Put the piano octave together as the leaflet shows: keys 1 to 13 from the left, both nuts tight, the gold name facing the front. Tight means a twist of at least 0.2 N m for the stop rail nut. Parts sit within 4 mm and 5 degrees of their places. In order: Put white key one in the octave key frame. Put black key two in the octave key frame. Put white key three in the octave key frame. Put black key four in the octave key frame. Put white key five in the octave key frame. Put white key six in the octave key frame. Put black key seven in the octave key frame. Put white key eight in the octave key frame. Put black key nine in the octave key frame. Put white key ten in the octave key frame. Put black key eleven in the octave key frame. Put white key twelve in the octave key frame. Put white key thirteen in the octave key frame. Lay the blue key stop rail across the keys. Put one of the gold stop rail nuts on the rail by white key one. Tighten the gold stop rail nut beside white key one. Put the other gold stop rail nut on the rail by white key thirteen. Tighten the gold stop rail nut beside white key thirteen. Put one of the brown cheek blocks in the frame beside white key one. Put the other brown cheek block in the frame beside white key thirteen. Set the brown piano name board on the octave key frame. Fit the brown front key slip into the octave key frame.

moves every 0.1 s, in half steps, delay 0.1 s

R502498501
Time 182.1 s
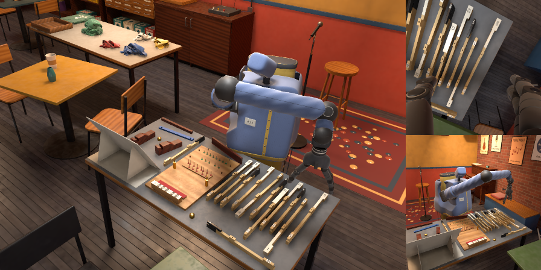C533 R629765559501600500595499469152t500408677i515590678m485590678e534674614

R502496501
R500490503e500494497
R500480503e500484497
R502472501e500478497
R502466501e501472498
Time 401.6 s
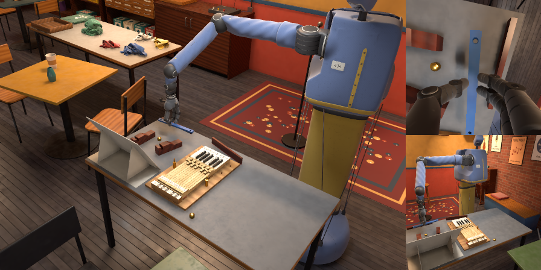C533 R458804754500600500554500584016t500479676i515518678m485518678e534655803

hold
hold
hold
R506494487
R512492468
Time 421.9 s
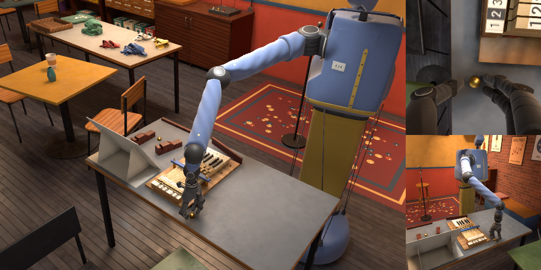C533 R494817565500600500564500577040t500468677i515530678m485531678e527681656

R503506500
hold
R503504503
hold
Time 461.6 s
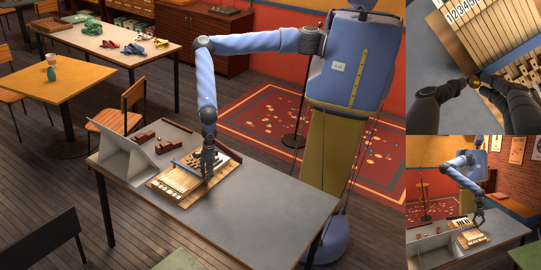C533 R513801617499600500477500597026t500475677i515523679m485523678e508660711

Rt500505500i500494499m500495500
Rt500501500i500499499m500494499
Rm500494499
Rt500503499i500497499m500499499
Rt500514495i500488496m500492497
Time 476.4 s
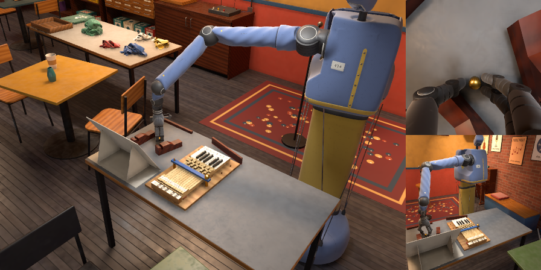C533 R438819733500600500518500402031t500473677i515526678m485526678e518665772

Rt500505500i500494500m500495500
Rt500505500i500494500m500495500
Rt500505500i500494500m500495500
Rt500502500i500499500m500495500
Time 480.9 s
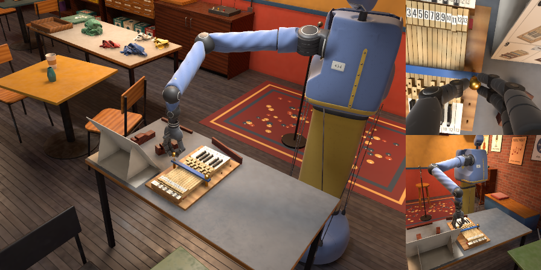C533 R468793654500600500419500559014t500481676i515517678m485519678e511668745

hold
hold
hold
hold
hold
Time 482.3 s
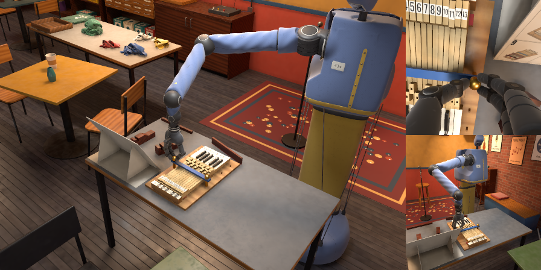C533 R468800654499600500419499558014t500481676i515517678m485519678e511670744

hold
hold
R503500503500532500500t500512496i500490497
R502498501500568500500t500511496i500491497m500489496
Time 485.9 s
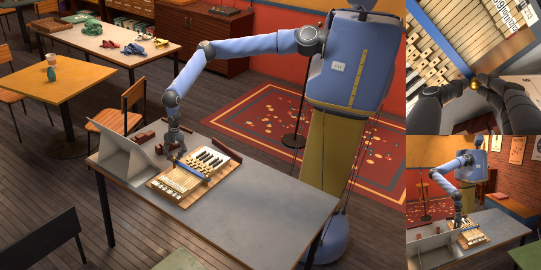C533 R468801655499600500400499493015t500480676i515516678m485518678e513680748

R503498503500512500500
hold
hold
Rt500506498i500496499m500495498
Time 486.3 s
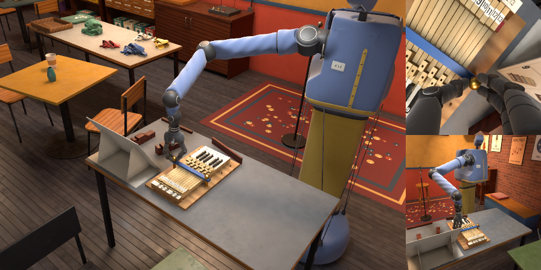C533 R468800655499600499401499511015t500480676i515517678m485518678e513680748

Rt500501500i500499500m500499500
Rt500499500i500501500m500501500
Rt500497500i500502500m500502500
Rt500496500i500503500m500503500
Rt500496500i500504500m500504500
R503496500m500502500
R503496500
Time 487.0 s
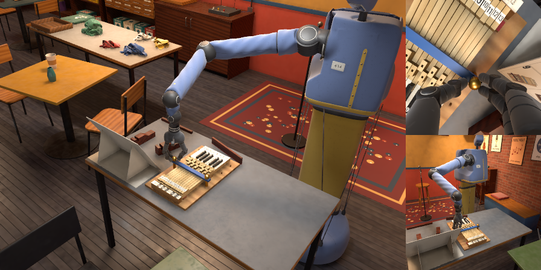C533 R468801655499600500401499510023t500476677i515521679m485522678e513681748

R503496500500490500500i500503500e498498490
R503496503500460500500
R502494501500432500500i500501500
R502496504500416500500m500501500
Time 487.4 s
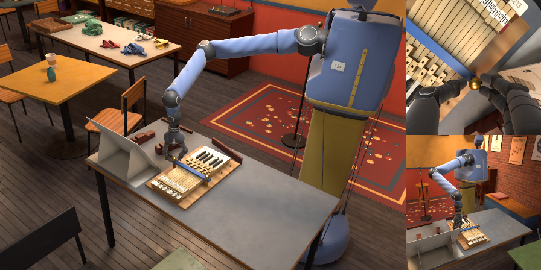C533 R468801655499600500400499497027t500475677i515524679m485523678e513679748

R502496504500410500500i500500499
R502496501500406500500
R502496501500408500500
R502496504502408501500
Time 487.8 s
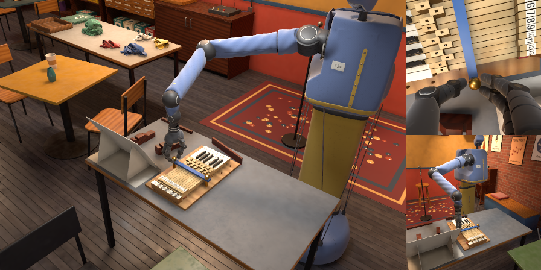C533 R468801655500600500424500434027t500475677i515524678m485524678e513679747

R500496503502408501500e498492493
R500496500500408500500
R500494500500408500500
R502496501500408500500
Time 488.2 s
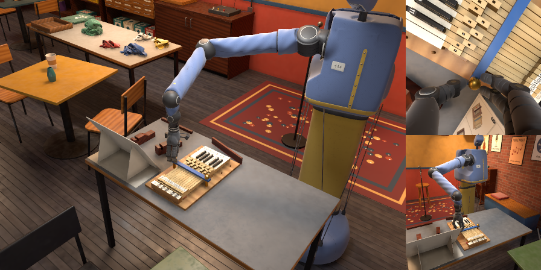C533 R468801655500600500486500401027t500475677i515524678m485524678e512677747

R500496500500408500500
R500496500500408500500
R501496498499408502500
R501496498499408502500
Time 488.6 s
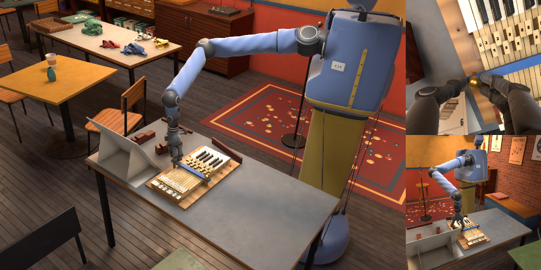C533 R467801655500600500554500416027t500475677i515524678m485524678e512676746

R501496498500408500500e498496487
R503496500500408500500
R503496497502408501500
R503496500502408501500
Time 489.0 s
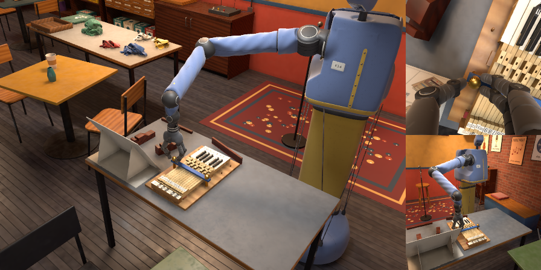C533 R467801655500600500596500472027t500475677i515524678m485524678e512674746

R504496498500408500500
R503496500500408500500
R504496498499408502500e496494489
R504496498499408502500
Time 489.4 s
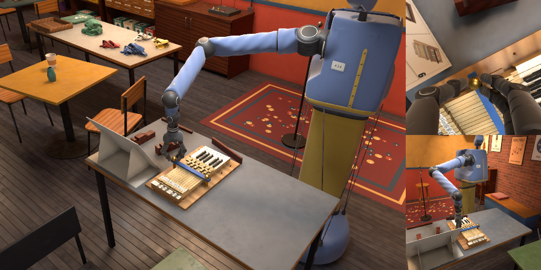C533 R467801654500600500591500541027t500475677i515524678m485524678e511674745

R504494498500408500500
R506496500500406500500
R506496500500404500500
R506496502500404500500
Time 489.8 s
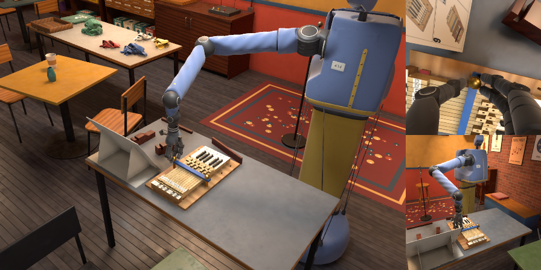C533 R467801654500600500541500591027t500475677i515524678m485524678e511672744

R504496501500404500500
R504496501500406500500
R506496502500408500500e498490493
R506496502500412500500
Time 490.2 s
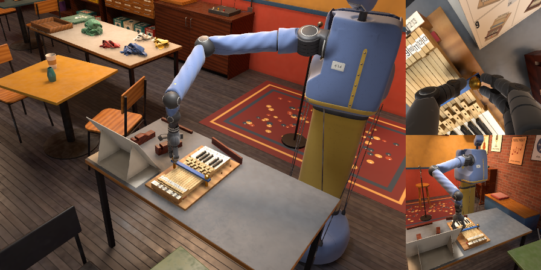C533 R468801654500600500477500597027t500475677i515524678m485524678e511671744

R504496501499420502500t500501500m500499500
R503496503500444500500t500505500i500496500m500495500
R503496503500474500500
Rt500505500i500496500m500495500
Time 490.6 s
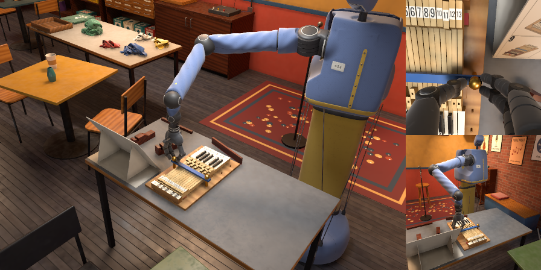C533 R468801654500600500422500562025t500476677i515524678m485523678e511669744

Rt500505500i500496500m500495500
Rt500501500i500499500m500500499
Rt500504498i500498499m500497498
Rt500507496i500495498m500494497
Rt500510496i500493498m500492498
R502496501500522500500
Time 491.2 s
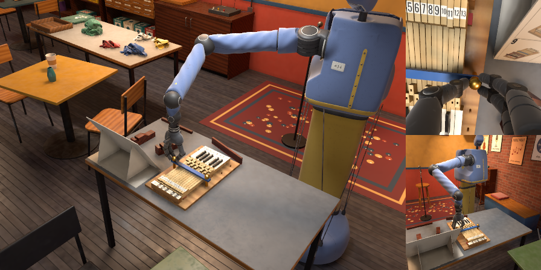C533 R468801654500600500420500560017t500480676i515520678m485520678e511669744

R502496501500554500500
R501496498500578500500i500495498
R501496498500588500500
R500496500500592500500
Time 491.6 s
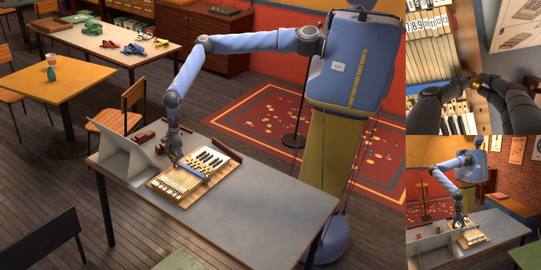C533 R468801654500600500446500584016t500481676i515519678m485519678e511670744

R500496500500592500500
R502496501500594500500
R502496501500594500500e501504496
R502496501500592500500
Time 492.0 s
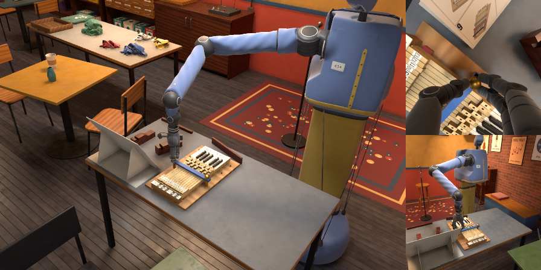C533 R467801654500600500515500599016t500481676i515519677m485519678e511672744

R502496501500592500500
R503496503500594500500
R503496503500594500500
R503496503500594500500
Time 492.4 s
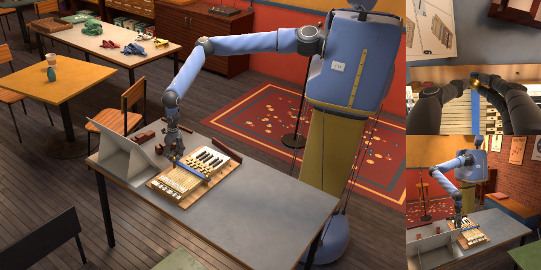C533 R467801654500600500576500565016t500481676i515519677m485519678e511673745

R503496503500594500500
R503496503502594501500e501506496
R503496503502594501500
R504496501500594500500
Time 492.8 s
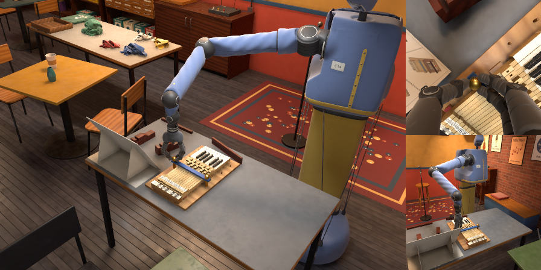C533 R467801655500600500600500498016t500481676i515519677m485519678e512674745

R504496501500592500500
R504496501500594500500
R504496501500594500500
R504496501499592502500e500504497
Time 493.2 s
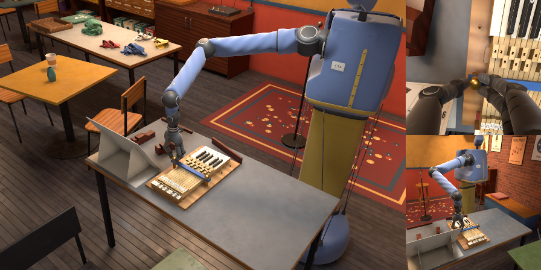C533 R467801655500600500574500432016t500481676i515519677m485519678e512676746

R504496501499592502500
R506496500500594500500
R506496500498594499500
R504496498498594499500
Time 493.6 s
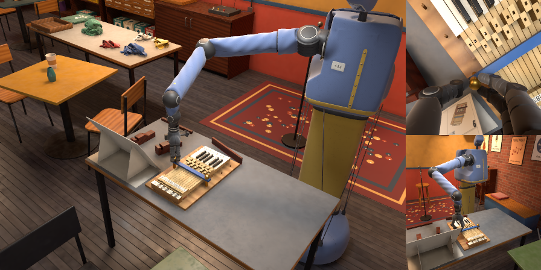C533 R468801656499600500511500401016t500481676i515519677m485519678e512676747

R506496500500592500500
R504496498500594500500
R504496498500594500500
R504496498500594500500e499504492
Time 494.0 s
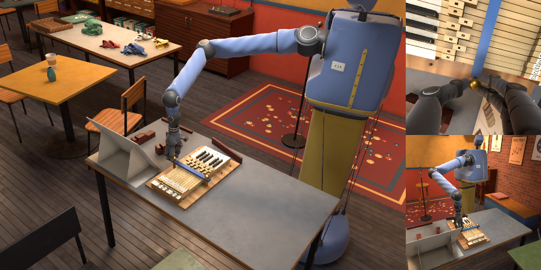C533 R468801655500600500443500418016t500481676i515519677m485519678e513678747

R504496498500592500500
R504496498500592500500
R503496500500590500500
R503496500499580502500
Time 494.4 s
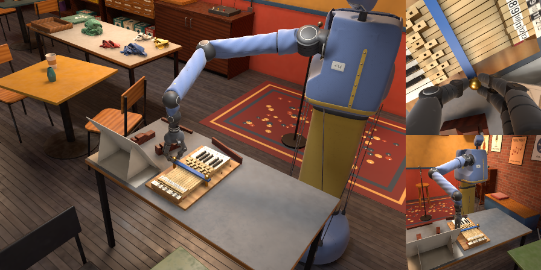C533 R468801655500600500403500476016t500481676i515519677m485519678e513679747

R503496500499552502500
R503496500500520500500
hold
hold
